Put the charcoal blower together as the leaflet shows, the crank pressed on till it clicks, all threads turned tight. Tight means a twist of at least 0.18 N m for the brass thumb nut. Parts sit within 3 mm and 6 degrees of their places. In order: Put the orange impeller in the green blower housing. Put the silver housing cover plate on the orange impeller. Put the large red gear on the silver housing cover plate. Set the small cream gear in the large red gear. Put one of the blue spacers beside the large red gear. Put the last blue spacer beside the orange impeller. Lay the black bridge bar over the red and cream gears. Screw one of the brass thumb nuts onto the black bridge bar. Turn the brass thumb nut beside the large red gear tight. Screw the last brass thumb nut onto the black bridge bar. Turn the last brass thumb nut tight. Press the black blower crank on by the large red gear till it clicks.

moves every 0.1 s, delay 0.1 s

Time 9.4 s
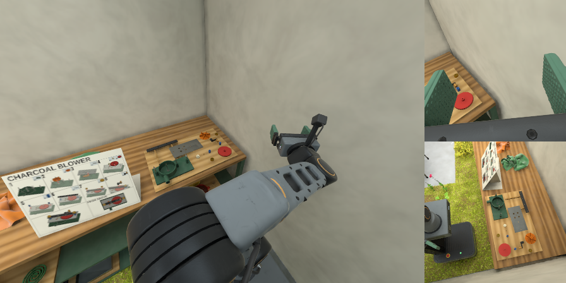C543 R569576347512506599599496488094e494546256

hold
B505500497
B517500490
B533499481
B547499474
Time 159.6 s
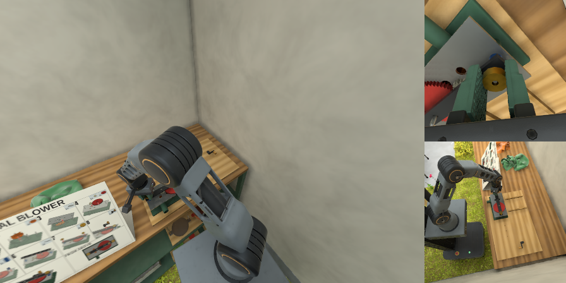C543 R425660327501600500400501504023e481554296

R500500500500512501500
hold
hold
hold
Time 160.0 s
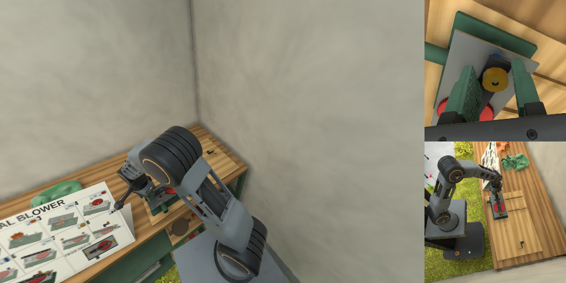C543 R425660327500600500405500532035e481554296

hold
R500500500500478500500
R500500500500457500500
R500500500500447500500
R500500500500447500500
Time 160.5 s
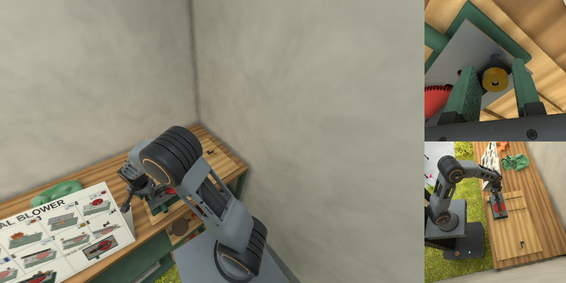C543 R425660327500600500400500493035e481554296

R500500501500447499500
R500500501500447499500
R500500500500447500500
R500500500500447500500
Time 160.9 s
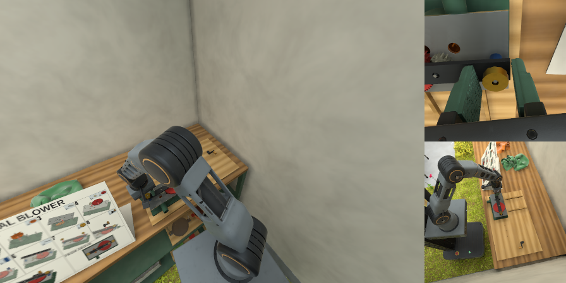C543 R425660327500600500434500425035e481554296

R500499500500447500500
R500500500500447500500
R500500500500446500500
R500500500500447500500
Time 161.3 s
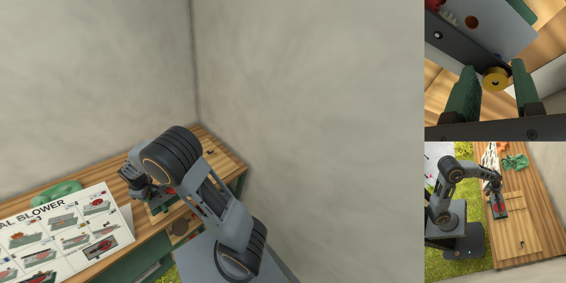C543 R425660327500600500505500400035e481554296

R500500500500447500500
R500500500500447500500
R500500500500447499500
R500500500500447499500
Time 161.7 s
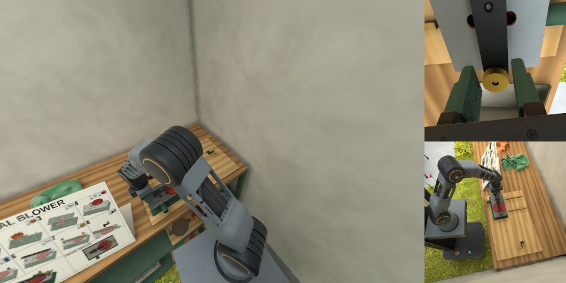C543 R425660327500600499574500433035e481554296

R500500500500446500500
R501500500500446500500
R501500500500447500500
R500499500500447500465
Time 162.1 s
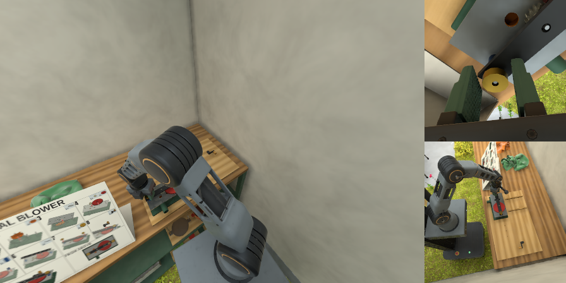C543 R425660327500600500600500504035e481554296

R500499500500447500500
R500500500500450500500
R500500500500469499500
R500500500500488500500
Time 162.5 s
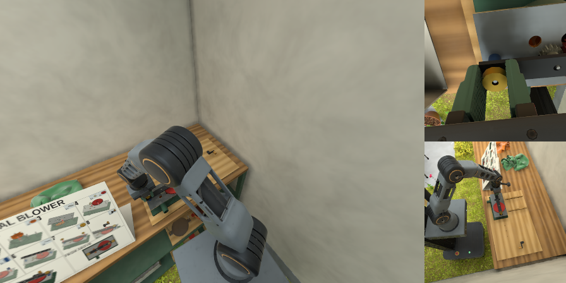C543 R425660327500600500572500570024e481554296

R500500500500498500500
hold
hold
hold
R500500500500522500500
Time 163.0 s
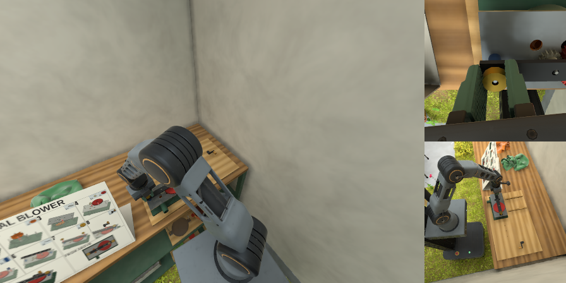C543 R425660327500600500569500572023e481554296

R500500500500543500500
R500500500500553500500
R500500500500553500500
R500500500500553500500
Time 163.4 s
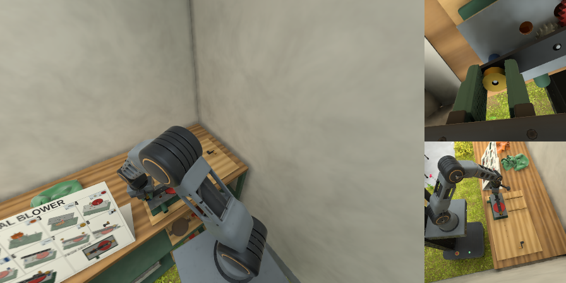C543 R425660327500600499598500521023e481554296

R500500500500553500500
R500500500500554500500
R500500500500554500500
R500500500501553500500
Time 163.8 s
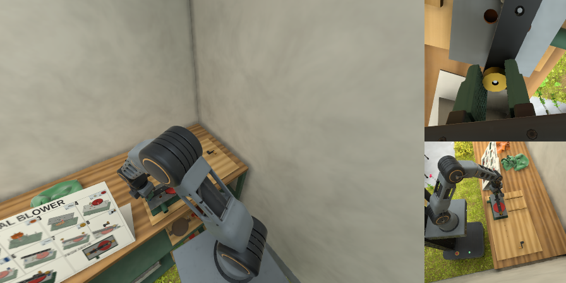C543 R425660327500600499585499447023e481554296

R500500500501553500500
R500500500500554500500
R500500500500554500500
R500500500500553500500
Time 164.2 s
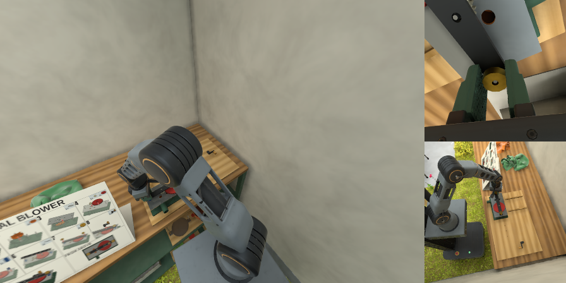C543 R425660327500600499522499403023e481554296

R500500500501553500500
R500500500501553500500
R500500500501554500500
R500500500501554500500
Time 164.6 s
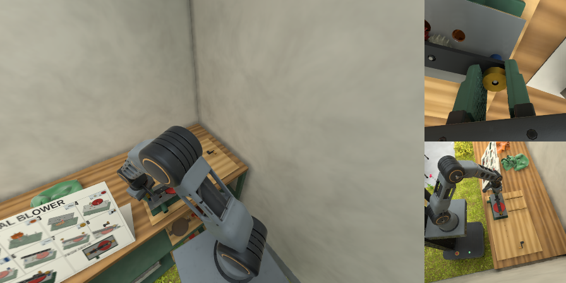C543 R425660327500600499448500415023e481554296

R500500500501553500500
R500500500501553500500
R500500500500553500500
R500500500500553500500
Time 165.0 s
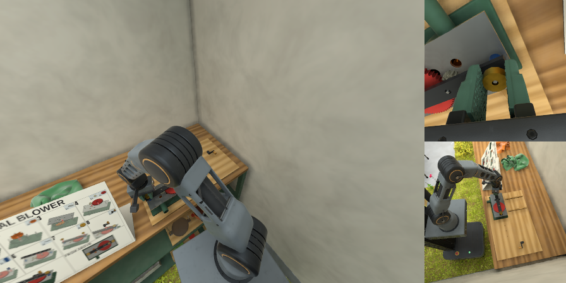C543 R425660327500600500403500476023e481554296

R500500500500550500500
R500500500500532500500
R500500500501512500500
hold
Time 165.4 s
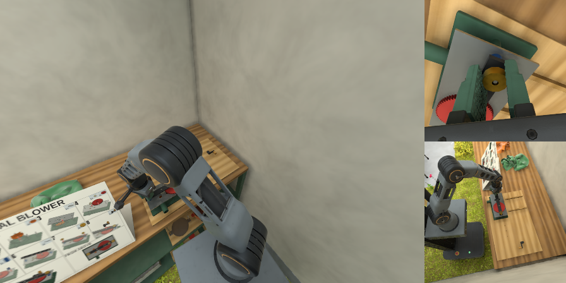C543 R425660327500600499405501532023e481554296

R500500500500500500500
hold
hold
R500500500500500500512
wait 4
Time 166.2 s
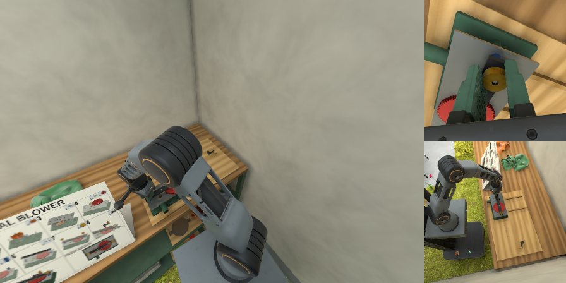C543 R425660327501600500406501533028e481554296

hold
R500500500500497500500
R500500500500479500500
R500500500500459500500
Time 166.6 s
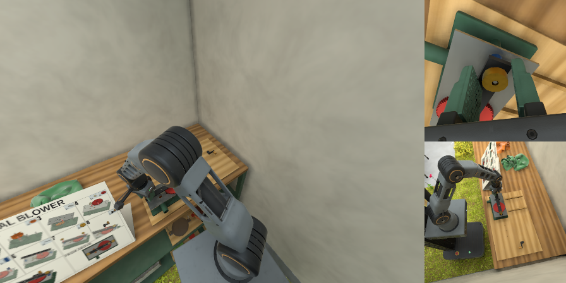C543 R425660327501600500404501528035e481554296

R500500500500448500500
R500500500500446500500
R500500501500447499500
R500500501500447499500
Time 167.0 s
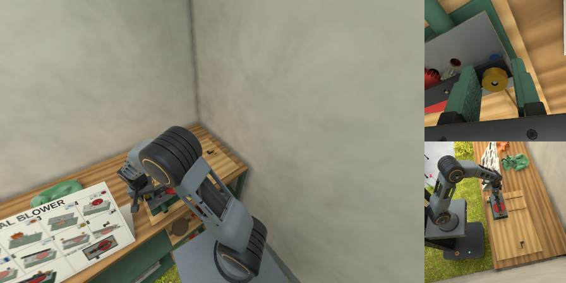C543 R425660327500600500410500456035e481554296

R500500500499447500500
R501500500499447500500
R501500500500447500500
R500500500500447500500
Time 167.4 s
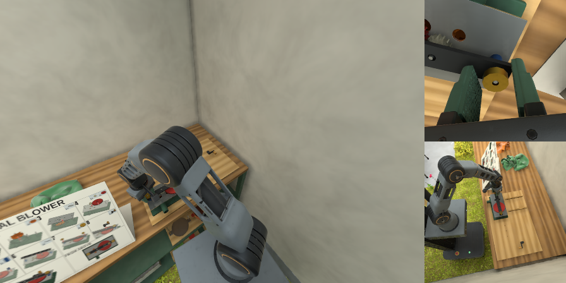C543 R425661327500600500466500406035e481554296

R499500500500446499500
R500500500500446499500
R500500500500447500500
R500500500500447500500
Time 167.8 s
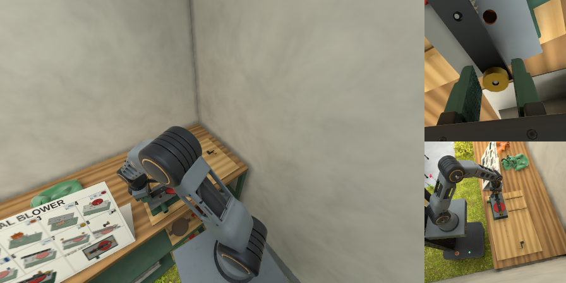C543 R425661327501600500543500410035e481554296

R500500500500447500500
R500500500500446500500
R500499500500447500500
R500499500500447499500
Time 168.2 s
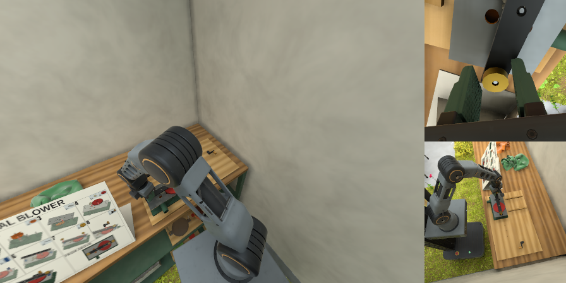C543 R425661327500600500594500466035e481554296

R500500500500447499500
R500500500499447500465
R501500500499447500500
R501500500500450500500
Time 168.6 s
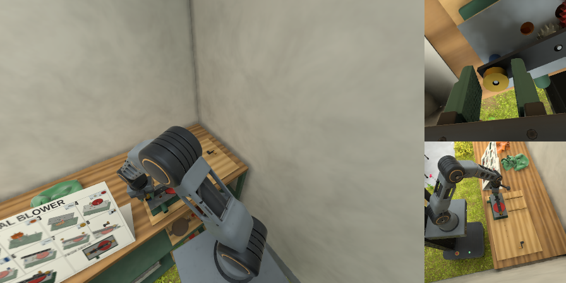C543 R425660327500600500591500541035e481554296

R500500500500468500500
R500500500500488500500
hold
hold
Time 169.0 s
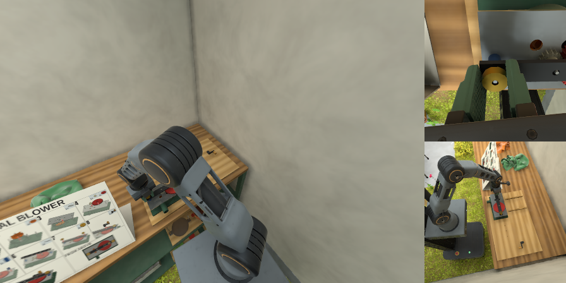C543 R425661327500600500569500572025e481554296

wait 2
R500500501500522500500
R500500501500543500500
R500500501500552500500
R500500501501553500500
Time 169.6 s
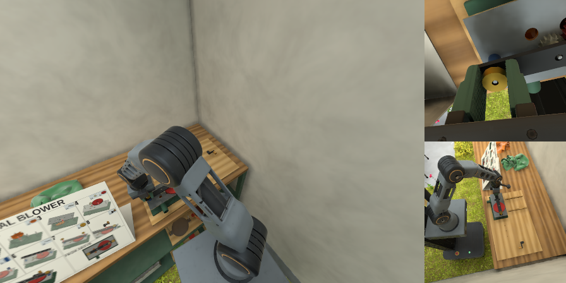C543 R425661327501600500592500540025e481554296

R500500501501554501500
R500500501501554501500
R500500501500553500500
R500500500500553500500
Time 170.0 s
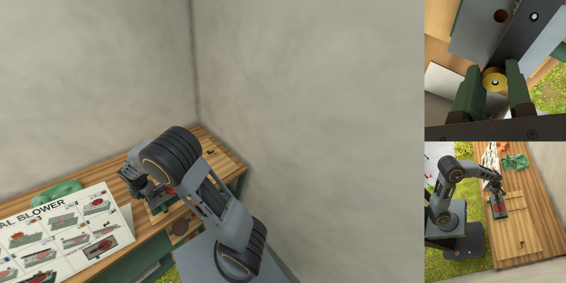C543 R425661327501600500593500464025e481554296

R500500500500553500500
R500500500500554500500
R500500501501554501500
R500500501501553500500
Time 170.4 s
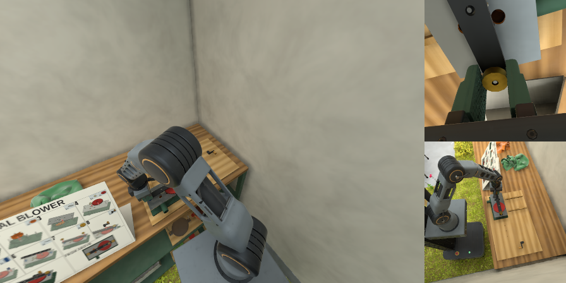C543 R425661327501600499541499409025e481555296

R500500500501553500500
R500500500500553501500
R500500500501553501500
R500500500501553500500
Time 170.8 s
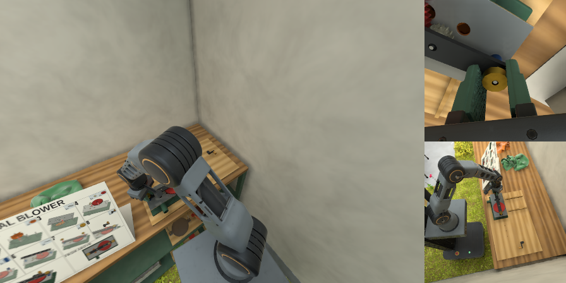C543 R425661327500600500465500406025e481554296

R500500500500553500500
R500500500500554500500
R501500500500554500500
R500500500500554500500
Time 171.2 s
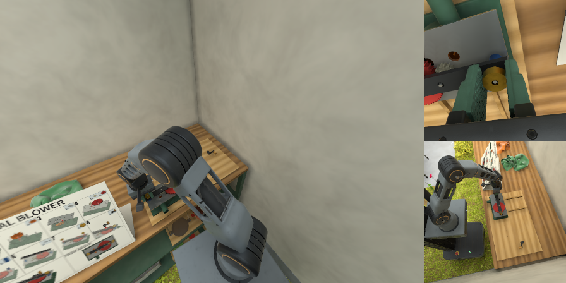C543 R425661327501600500410501457024e481555296

R500500500500554501500
R500500500500487500500
hold
hold
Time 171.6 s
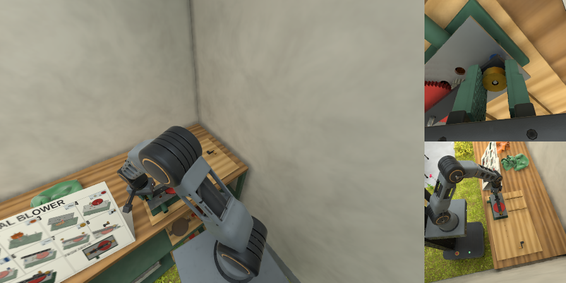C543 R425661327501600499402500480023e481554296

hold
hold
R500500500500506500500
R500500500500514500500
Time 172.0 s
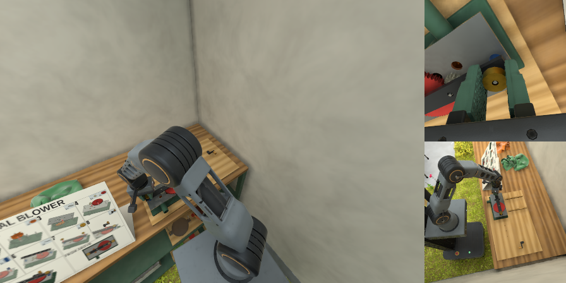C543 R425661327501600500403500474023e481554296

R500500500500519500500
R500500500500498500500
hold
hold
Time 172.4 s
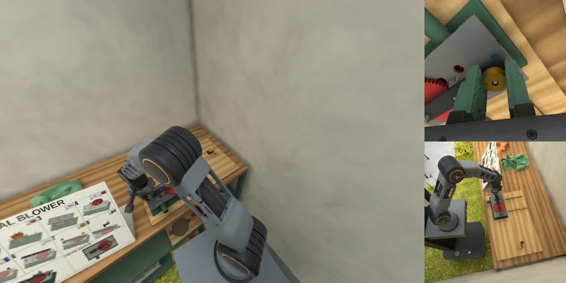C543 R425661327501600499402500482023e481554296

hold
hold
R500500500500499500511
hold
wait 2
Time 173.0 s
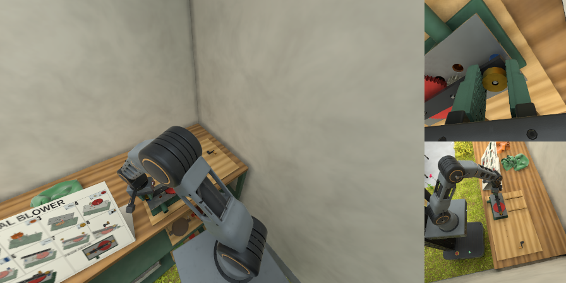C543 R425661327501600500402500481029e481554296

hold
hold
R504489504501499500500
R509479510502498500496
R521480523504497501500
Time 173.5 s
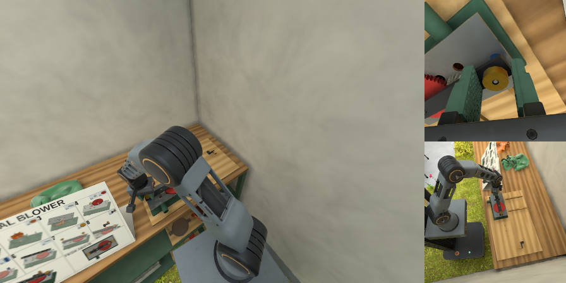C543 R426659327501600500402501480034e482554296

R531488535506495502500
R536495541507494502500
R537498541508494502500
R537500541508495502500
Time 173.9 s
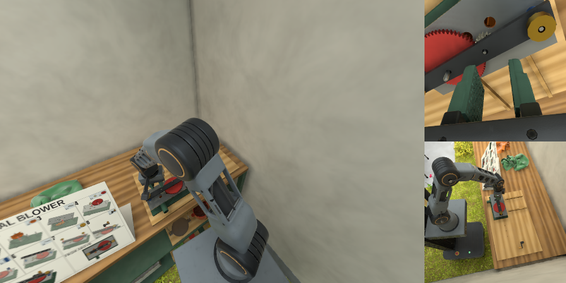C543 R437653340498600507404500474030e491549297

R537501542508495503500
R537503542508494503500
R537504542508494503500
R536504542508494503500
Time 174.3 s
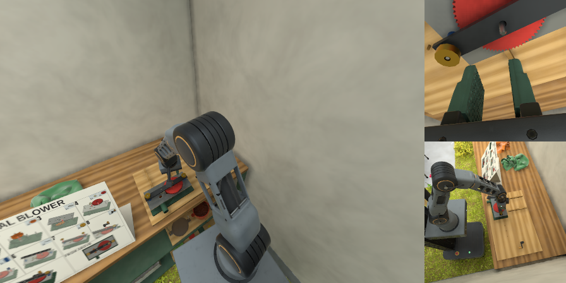C543 R453654358492598518406499466030e498548301

R537505541507494503500
R537506541507494503500
R537506541508495503500
R535506541508495503500
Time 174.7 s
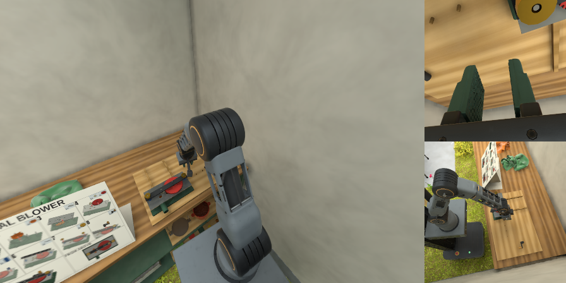C543 R468656375486595527410498457030e504549308

R534507540507495504500
R533508538506495504500
R533508536506495503500
R532509536507495503500
